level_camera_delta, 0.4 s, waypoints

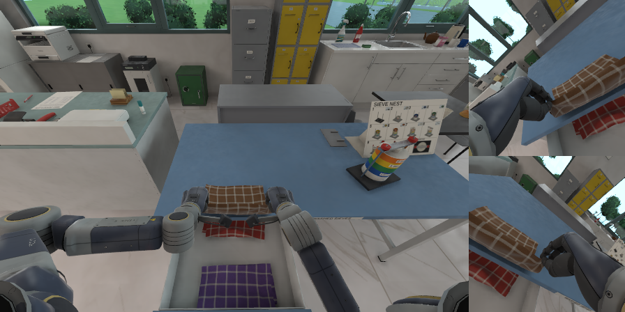R 130 555 316, -1 97 24, 0 -24 97, 0, tips 18 51 120, 24 58 126, 4 50 123, -13 49 122, -28 51 109. L -107 554 316, 0 97 25, 0 25 -97, 0, tips 17 -50 121, 21 -59 127, 5 -51 124, -13 -50 121, -28 -51 110. Base. Head 0 44. Camera 1477, 0 70 72, 100 0 0

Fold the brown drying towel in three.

R501499511489500499500t502524485i496476489m500495497r500500500l500500500 L500500510489500500500t503474484i499524489m500506497r500500500l500500500 B500500500
